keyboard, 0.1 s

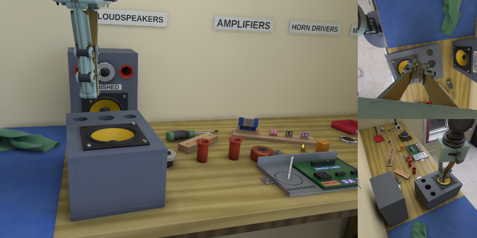R -180 145 635, 2 100 2, 1 -2 100, 7. Camera 369, 2 31 95, 100 -5 0

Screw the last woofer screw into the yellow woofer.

> a1 f12 s2 q1 x1
